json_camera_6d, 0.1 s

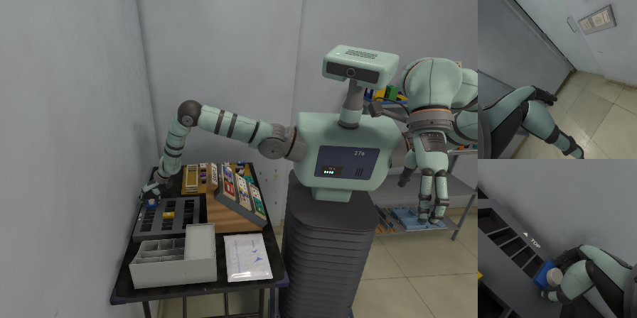R -378 188 1204, 0 89 46, -99 4 -10, 38, tips 13 13 105, 21 64 105, 3 64 105. L 298 67 476, -1 88 47, 12 -47 88, 81, tips 13 10 103, 18 -89 104, 3 -90 105. Base. Camera 783, 1 -88 -47
{"right": {"position": [-0.378, 0.188, 1.204], "rotation": [0.105, 0.461, -0.881, -0.994, 0.044, -0.095], "gripper": 0.038, "thumb": [0.013, 0.013, 0.105], "index": [0.021, 0.064, 0.105], "middle": [0.003, 0.064, 0.105]}, "left": {"position": [0.298, 0.067, 0.476], "rotation": [-0.992, -0.065, 0.104, 0.123, -0.468, 0.875], "gripper": 0.081, "thumb": [0.013, 0.010, 0.103], "index": [0.018, -0.089, 0.104], "middle": [0.003, -0.090, 0.105]}, "base": [0.000, 0.000, 0.000]}

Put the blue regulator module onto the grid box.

{"right": {"position": [-0.377, 0.189, 1.205], "rotation": [0.108, 0.460, -0.881, -0.994, 0.046, -0.098], "gripper": 0.023, "thumb": [0.015, 0.036, 0.098], "index": [0.019, 0.049, 0.102], "middle": [0.003, 0.056, 0.103]}, "left": {"position": [0.299, 0.067, 0.475], "rotation": [-0.992, -0.065, 0.104, 0.122, -0.468, 0.875], "gripper": 0.081, "thumb": [0.013, 0.010, 0.103], "index": [0.018, -0.089, 0.104], "middle": [0.003, -0.090, 0.105]}, "base": [0.000, 0.000, 0.000]}
